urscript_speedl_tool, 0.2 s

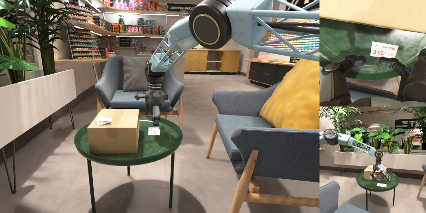R -19 358 915, 0 100 -1, -15 1 99, 33, tips 0 -29 158, 30 125 157, 0 27 160, -30 124 158. Camera 815, 1 28 96, 100 -2 0

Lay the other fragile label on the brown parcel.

speedl(in_tool([0.000, 0.000, 0.045, 0.00, 0.00, 0.00]), a=5)
rq_move(200)
set_thumb([0.000, 0.000, 0.000])
set_index([0.000, 0.000, 0.000])
set_middle([0.000, 0.000, 0.000])
set_ring([0.000, 0.000, 0.000])
